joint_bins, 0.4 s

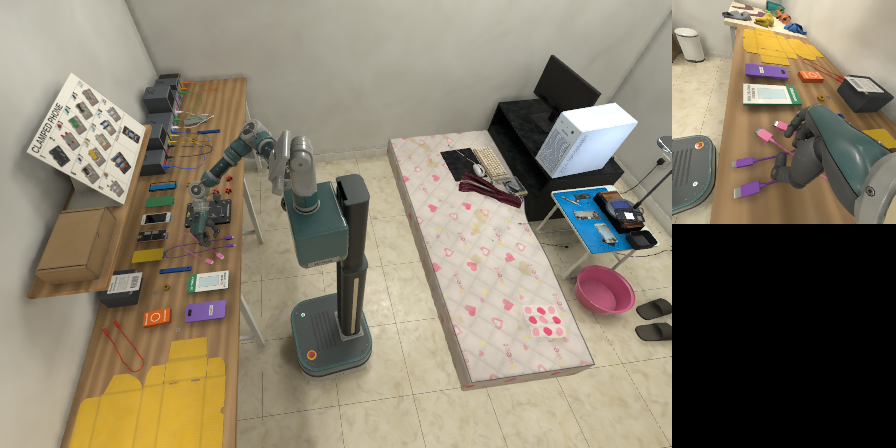R joints 75 75 -104 95 -42 48 122, 428 -261 50, -28 29 -92, 60 80 7, 15, tips 17 26 106, 17 67 108, 6 43 74, -10 41 66, -21 40 59. Torso joints 701. Base. Camera 137 699 1305, -15 -58 -80, -97 25 -1

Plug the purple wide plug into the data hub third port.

123 133 122 146 120 87 158 40 128 128 128 128 128 128 128 128 128 128 128 128 128 128 128 128 128 128 128
